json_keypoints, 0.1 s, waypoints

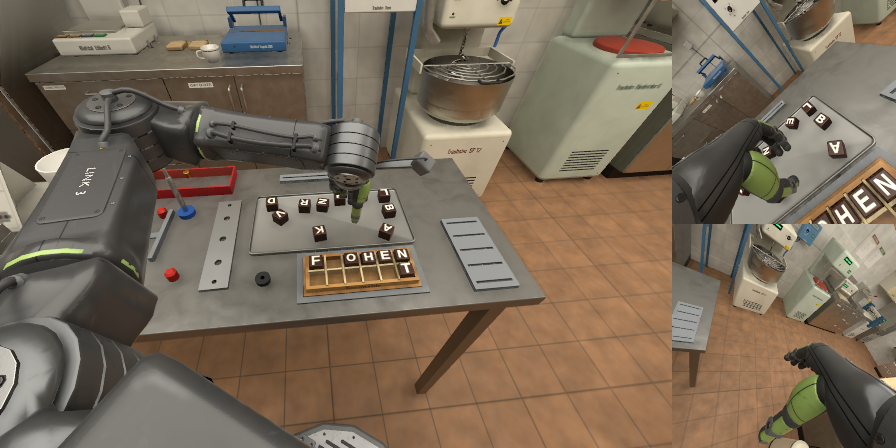R 391 -412 348, 0 0 -100, 100 0 0, 96, tips 15 -12 123, 21 106 124, 4 106 125, -13 107 122, -28 104 102. L 487 187 92, 0 0 -100, -91 -41 0, 37, tips 15 -21 124, 24 -72 125, 6 -73 126, -10 -40 66, -22 -39 59. Base. Head 27 47. Camera 94 35 487, 61 31 -73, 45 -89 0
{"right": {"points": [391.5, -412.0, 468.1, 333.3, -411.8, 348.2, 449.3, -411.8, 348.0], "thumb": [14.9, -12.0, 123.1], "index": [21.1, 105.6, 124.2], "middle": [3.9, 106.3, 125.3], "ring": [-12.5, 106.7, 121.6], "little": [-28.2, 104.4, 102.2]}, "left": {"points": [487.2, 187.0, 211.7, 461.0, 175.3, 91.7, 513.0, 199.0, 91.6], "thumb": [14.8, -20.6, 124.3], "index": [23.8, -72.5, 125.2], "middle": [6.0, -73.1, 125.7], "ring": [-10.1, -40.2, 65.9], "little": [-21.5, -38.8, 59.2]}, "base": [0.0, 0.0, 0.000], "head": [0.463, 0.812]}

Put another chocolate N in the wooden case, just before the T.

{"right": {"points": [391.2, -412.4, 468.3, 333.0, -412.2, 348.4, 449.0, -412.3, 348.3]}, "left": {"points": [502.0, 220.8, 211.8, 475.5, 209.2, 91.9, 528.6, 231.0, 91.8], "thumb": [14.8, -21.2, 124.3], "index": [23.8, -71.8, 125.1], "middle": [6.0, -73.6, 125.8], "ring": [-10.2, -40.4, 65.5], "little": [-21.3, -38.7, 58.7]}, "base": [-0.2, -0.1, -0.001], "head": [0.459, 0.812]}
